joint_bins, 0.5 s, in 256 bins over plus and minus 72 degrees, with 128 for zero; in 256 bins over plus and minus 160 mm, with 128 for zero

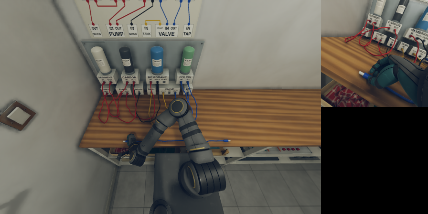R joints -9 75 60 131 31 -86 -19, 273 370 841, 17 47 -87, 98 1 20, 8, tips 14 31 102, 19 53 104, 5 52 103. Torso joints 573. Base. Head 0 52. Camera 15 160 1538, 61 0 -79, 0 -100 0

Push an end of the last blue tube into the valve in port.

127 129 126 127 127 128 129 83 126 105 136 129 137 131 128 137 133 128 128 128 128 128 128
